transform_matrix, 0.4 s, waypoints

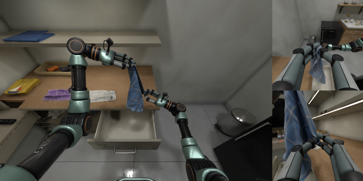R 611 -61 985, 46 87 17, 88 -47 0, 0, tips 0 -5 146, 12 4 147, -12 1 147. L 576 24 1227, 4 -94 -34, -100 -3 -3, 0, tips 0 4 146, 12 -2 147, -12 -2 147. Base. Head 0 45. Camera 136 0 1490, 70 0 -71, 0 -100 0
right matrix: -0.086 0.881 0.465 0.611 -0.152 -0.473 0.868 -0.061 0.985 0.003 0.175 0.985; gripper: 0.000; thumb: 0.000 -0.005 0.146; index: 0.012 0.004 0.147; middle: -0.012 0.001 0.147
left matrix: -0.020 -0.999 0.040 0.576 -0.342 -0.031 -0.939 0.024 0.939 -0.032 -0.341 1.227; gripper: 0.000; thumb: 0.000 0.004 0.146; index: 0.012 -0.002 0.147; middle: -0.012 -0.002 0.147
base: 0.000 0.000 0.000
head: 0.002 0.787

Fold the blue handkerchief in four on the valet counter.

right matrix: -0.079 0.885 0.458 0.609 -0.110 -0.464 0.879 -0.065 0.991 0.019 0.134 0.987; thumb: 0.000 0.021 0.130; index: 0.012 -0.016 0.136; middle: -0.012 -0.019 0.135
left matrix: -0.022 -0.999 0.045 0.575 -0.346 -0.035 -0.937 0.029 0.938 -0.036 -0.345 1.221; thumb: 0.000 -0.024 0.129; index: 0.012 0.017 0.136; middle: -0.012 0.019 0.135
head: 0.002 0.788
